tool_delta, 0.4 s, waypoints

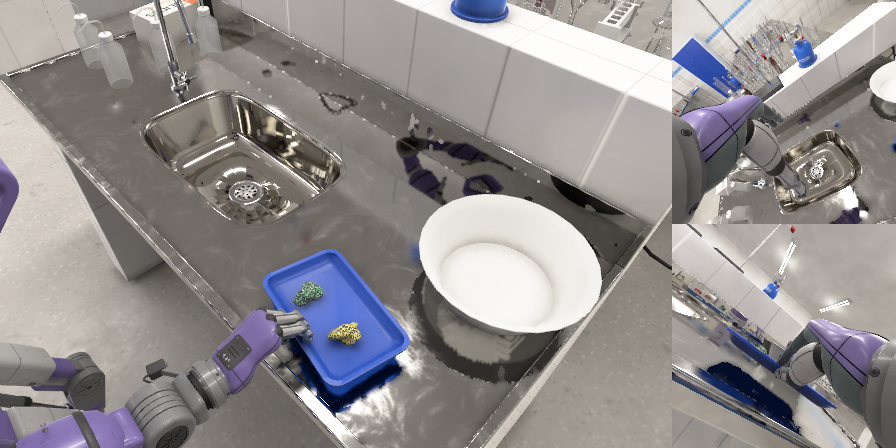R -60 651 387, 61 63 48, 44 -77 46, 0, tips 16 42 123, 22 55 126, 3 53 125, -12 52 122. L -227 206 726, 0 100 0, -72 0 -70, 96, tips 15 12 123, 21 -106 124, 4 -106 125, -13 -107 122. Camera 1556, 0 73 68, 100 -1 0

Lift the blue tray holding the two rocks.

R499511491491498498500t503528486i497478490m501492495r501496498 L500500500
